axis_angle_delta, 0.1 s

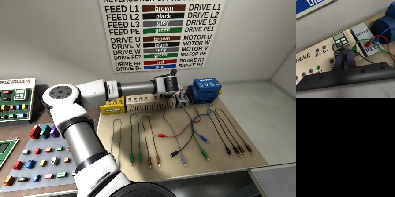R 808 -170 121, 67 -16 -73, -23 -97 0, 11. Base. Head -6 43. Camera 252 -8 608, 72 -7 -69, -10 -100 0

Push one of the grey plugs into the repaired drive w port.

position: 0.1 0.0 -0.1; rotation: 0.17 0.98 -0.02 0.2; gripper: 0.0
